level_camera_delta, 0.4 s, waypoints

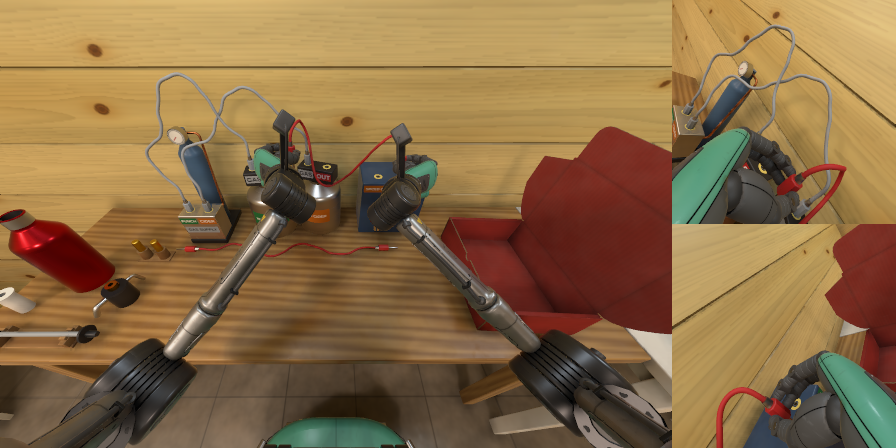R 157 260 477, -16 27 95, 98 -2 17, 13, tips 15 33 124, 23 61 125, 7 61 125, -10 43 56, -22 42 51. L -105 236 481, 32 23 92, 95 -1 -33, 13, tips 15 -33 124, 24 -61 125, 6 -61 125, -10 -43 56, -22 -42 51. Base. Head 0 38. Camera 524, 0 69 72, 100 0 0

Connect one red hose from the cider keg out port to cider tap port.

R496504507502502502488t503524490i498488495m499489495r500499500l501500500 L504503506501499498487t503476490i498513495m500511495r500501500l501501500 B500500500
